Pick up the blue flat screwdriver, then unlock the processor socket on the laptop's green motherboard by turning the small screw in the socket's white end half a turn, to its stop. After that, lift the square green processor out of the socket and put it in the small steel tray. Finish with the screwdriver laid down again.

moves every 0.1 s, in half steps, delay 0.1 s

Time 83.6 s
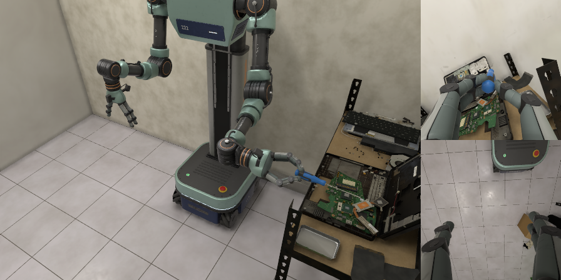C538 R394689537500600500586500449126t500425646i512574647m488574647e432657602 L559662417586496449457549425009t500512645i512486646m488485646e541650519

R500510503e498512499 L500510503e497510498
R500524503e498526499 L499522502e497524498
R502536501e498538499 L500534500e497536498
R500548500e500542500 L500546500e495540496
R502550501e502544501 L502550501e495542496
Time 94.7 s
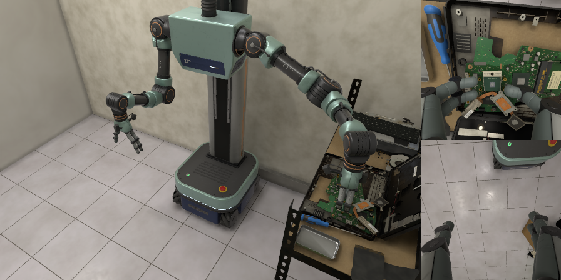C538 R394726537500600500586500449126t500425646i512574647m488574647e432695602 L603698421503600495551502586040t500529629i512472631m488472630e598643503

L508498503504520505500
L502498504502510501500
L502496504
hold
hold
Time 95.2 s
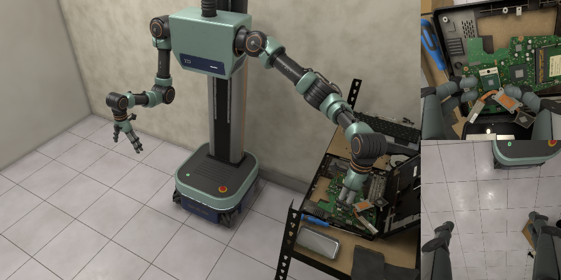C538 R394726537500600500586500449126t500425646i512574647m488574647e432695602 L605698421499600499564502577040t500529629i512472631m488472630e595643500

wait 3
L500506503
L500516503
L500524503500502500500
L500526503
L500520503
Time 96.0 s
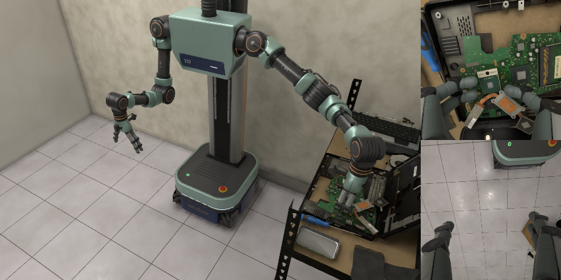C538 R394726537500600500586500449126t500425646i512574647m488574647e432695602 L605702421499600499564501577040t500529629i512472631m488472630e594644500

L500512503
L499506504
L499506504
hold
hold
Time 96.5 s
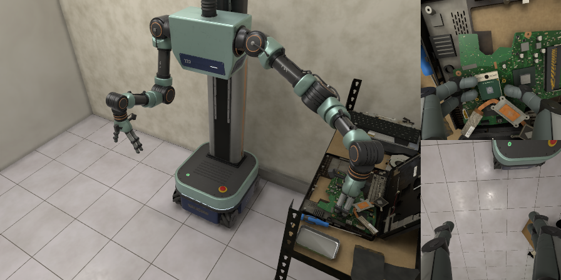C538 R394726537500600500586500449126t500425646i512574647m488574647e432695602 L605705421499600499564502577040t500529629i512472630m488472630e593646500

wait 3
L499498502
L499496502t500496500i500504500m500504500
Lt500495500m500505500
L499496502i500505500
Lt500497500i500498500m500505500
Lm500505500
